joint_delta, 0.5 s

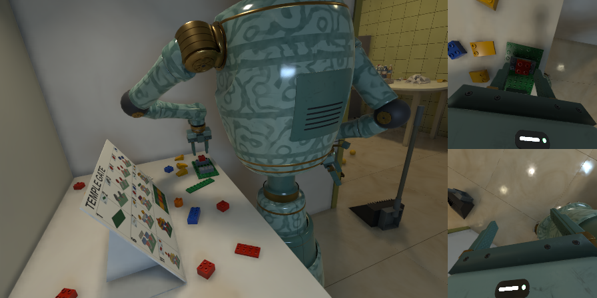R joints -44 9 0 117 134 111 113, 26 -335 732, -34 -30 -89, -62 78 -3, 110. L joints 60 38 -92 104 70 -82 89, 421 155 833, 20 -3 -98, -15 -99 0, 50. Torso joints 396. Base. Camera -567 457 1240, 85 -37 -37, -42 -90 -8

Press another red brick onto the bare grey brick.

R500500500500500499500500 L528671516538575563172500 B500500500
